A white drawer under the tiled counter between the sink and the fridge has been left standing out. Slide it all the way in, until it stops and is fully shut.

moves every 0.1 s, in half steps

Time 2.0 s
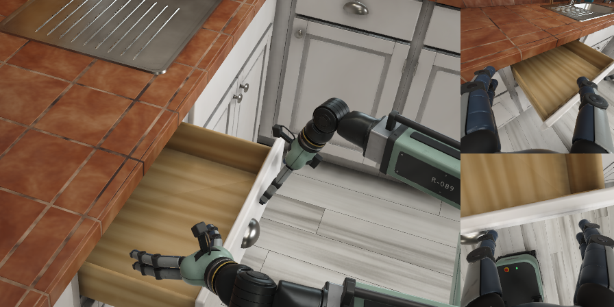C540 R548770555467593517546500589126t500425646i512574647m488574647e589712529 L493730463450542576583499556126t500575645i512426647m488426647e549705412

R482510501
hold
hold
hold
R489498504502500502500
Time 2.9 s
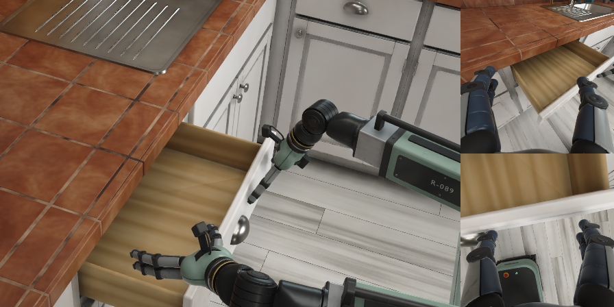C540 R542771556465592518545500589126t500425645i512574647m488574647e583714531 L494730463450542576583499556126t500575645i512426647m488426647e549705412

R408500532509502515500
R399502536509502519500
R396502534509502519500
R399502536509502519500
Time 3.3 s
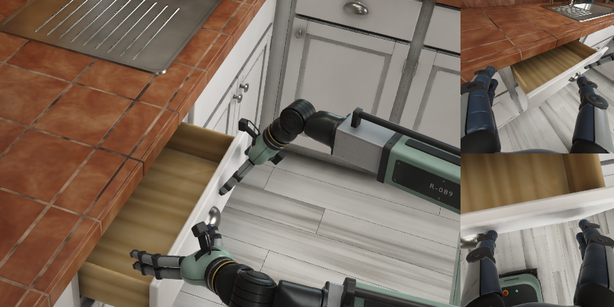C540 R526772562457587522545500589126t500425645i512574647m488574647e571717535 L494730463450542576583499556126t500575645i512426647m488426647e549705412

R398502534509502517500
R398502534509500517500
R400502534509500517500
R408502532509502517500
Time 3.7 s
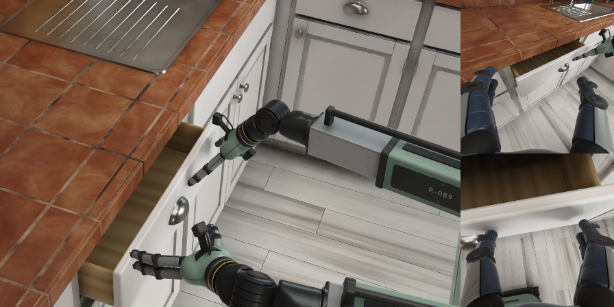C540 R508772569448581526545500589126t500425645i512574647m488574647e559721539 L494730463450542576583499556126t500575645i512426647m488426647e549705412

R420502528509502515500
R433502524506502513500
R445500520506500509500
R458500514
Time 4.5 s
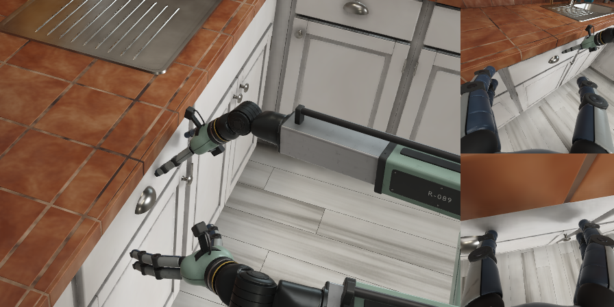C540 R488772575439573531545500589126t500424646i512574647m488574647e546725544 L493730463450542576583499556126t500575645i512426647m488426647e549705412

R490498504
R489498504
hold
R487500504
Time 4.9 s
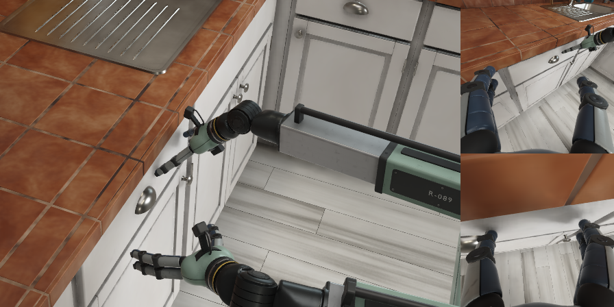C540 R488772576439573530544500590126t500424645i512574647m488574647e546725544 L494730463450542576583499556126t500575645i512426647m488426647e549705412

R487500504
R485500505t500502501
R483500505
hold
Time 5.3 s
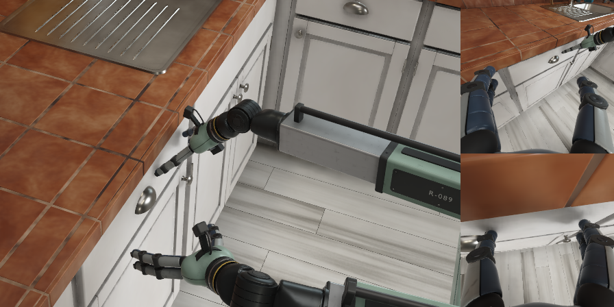C540 R488772576439574529542500591126t500424645i512574647m488574647e546725545 L494730463450542576583499556126t500575645i512426647m488426647e549705412

hold
Rt500503501
hold
hold
R505498495
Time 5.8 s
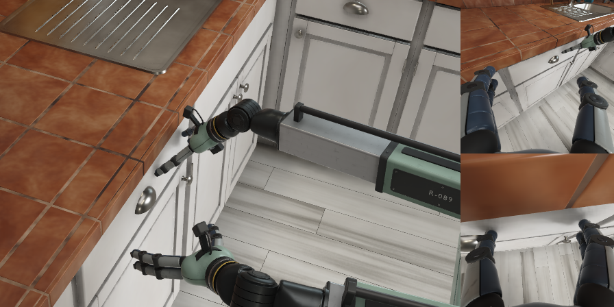C540 R488772576438574528541500591126t500425645i512574647m488574647e546725546 L494730463450542576583499556126t500575645i512426647m488426647e549705412

R529496489498512498500t500503501
R561492479495510493500
R588486470494506487500t500499500
R602476466493504483500
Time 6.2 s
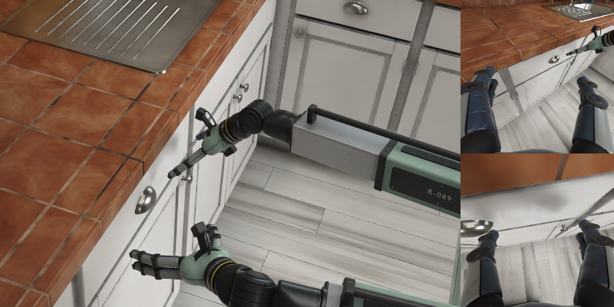C540 R498771572443577529545500589126t500426646i512574647m488574647e552722542 L493730463450542576583499556126t500575645i512426647m488426647e548705412

R599472464491502483500 L500498498
R584472471494502487500
R565476476
R540484487 L500498500
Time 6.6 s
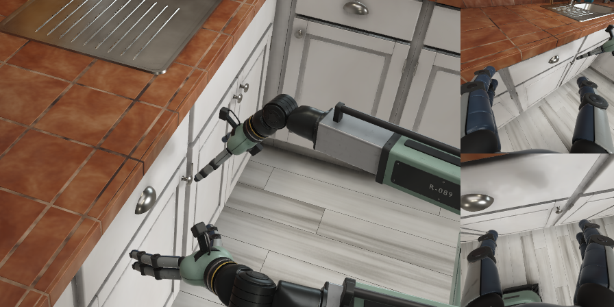C540 R513767567449581527546500589126t500425646i512574647m488574647e564716537 L493730463450542576583499556126t500575645i512426647m488426647e548705412

hold
hold
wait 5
R500496500
hold
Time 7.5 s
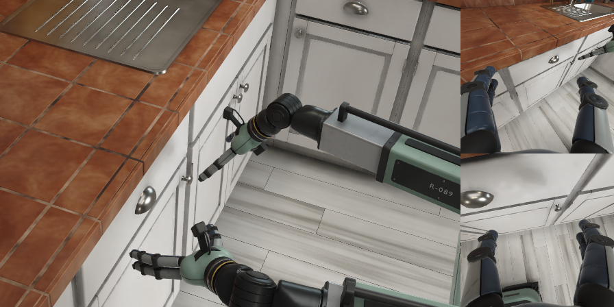C540 R514766567449582527546500589126t500425646i512574647m488574647e566715536 L493730463450542576583499556126t500575645i512426647m488426647e548705412

hold
hold
hold
hold
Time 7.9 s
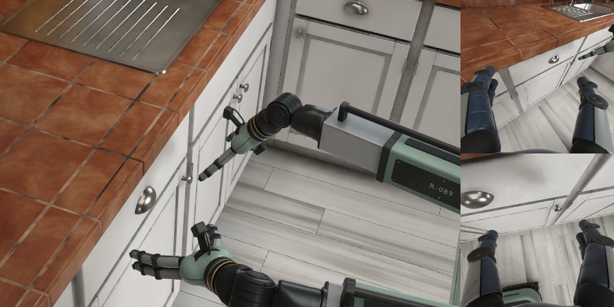C540 R514766567449582527546500589126t500425646i512574647m488574647e566715536 L493730463450542576583499556126t500575645i512426647m488426647e548705412

hold
hold
hold
hold
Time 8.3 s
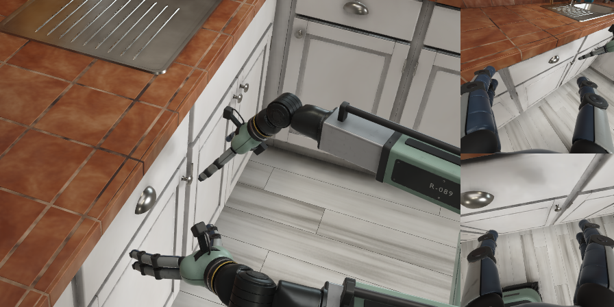C540 R514766567449582527546500589126t500425646i512574647m488574647e566715536 L493730463450542576583499556126t500575645i512426647m488426647e548705412

hold
hold
hold
hold
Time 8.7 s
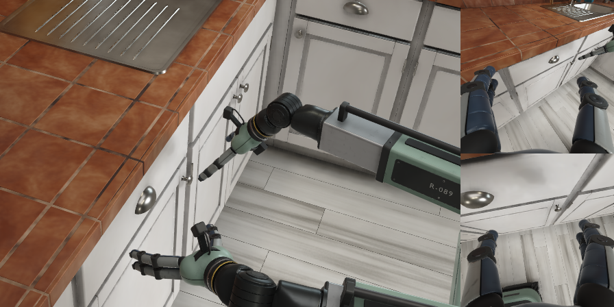C540 R514766567449582527546500589126t500425646i512574647m488574647e566715536 L493730463450542576583499556126t500575645i512426647m488426647e548705412

hold
hold
hold
hold
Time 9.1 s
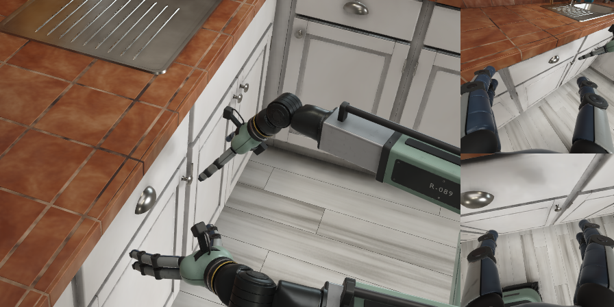C540 R514766567449582527546500589126t500425646i512574647m488574647e566715536 L493730463450542576583499556126t500575645i512426647m488426647e548705412

done
